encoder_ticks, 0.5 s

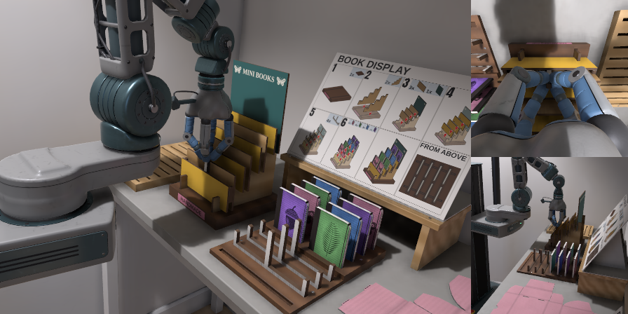R joints -11 -9 -13 144 0 48 -33, 429 105 145, 1 0 -100, 60 80 1, 6, tips 0 -12 157, 11 0 156, 0 13 157, -14 0 157. Torso joints 592. Base. Camera 2 -690 492, 50 79 -36, 86 -51 8
1928,1940,1902,3685,2048,2598,1671,6,0,-12,157,11,0,156,0,13,157,-14,0,157,592,0,0,2048

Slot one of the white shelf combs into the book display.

1928,1940,1908,3688,2048,2589,1672,14,0,-17,157,15,0,156,0,18,157,-19,0,157,592,0,0,2048
